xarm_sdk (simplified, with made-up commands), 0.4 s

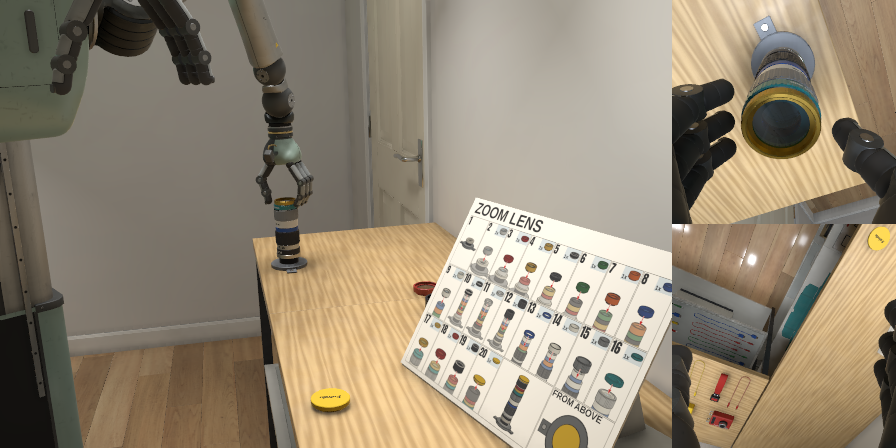R 515 45 1348, 0 0 -100, 0 100 0, 126, tips 0 -75 145, 23 74 147, 0 74 147, -23 74 147. L -131 679 1020, 0 0 -100, -86 -50 0, 68, tips 0 43 145, 23 -41 146, 0 -42 146, -23 -42 146. Base. Camera 1231 -270 1363, -75 61 -24, 64 77 -5
right.set_servo_cartesian([514.8, 45.2, 1347.9, -179.9, -0.1, 180.0])
right.set_gripper_position(850)
right.move_thumb(0.0, -75.3, 145.1)
right.move_index(23.0, 73.6, 146.7)
right.move_middle(0.0, 73.6, 146.7)
right.move_ring(-23.0, 73.6, 146.7)
left.set_servo_cartesian([-131.4, 679.5, 1020.2, -180.0, -0.3, -59.8])
left.set_gripper_position(457)
left.move_thumb(0.0, 43.4, 144.8)
left.move_index(23.0, -41.3, 146.3)
left.move_middle(0.0, -42.1, 146.4)
left.move_ring(-23.0, -41.8, 146.1)
base.move(0.0, 0.0, 0.0)

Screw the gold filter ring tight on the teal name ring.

right.set_servo_cartesian([514.6, 45.2, 1348.0, -179.9, -0.1, 180.0])
left.set_servo_cartesian([-130.7, 678.2, 1020.7, -180.1, -0.3, -32.4])
left.set_gripper_position(396)
left.move_thumb(0.0, 35.3, 143.8)
left.move_index(23.0, -37.2, 146.3)
left.move_middle(0.0, -37.8, 146.4)
left.move_ring(-23.0, -37.7, 146.1)
base.move(0.1, 0.1, 0.0)
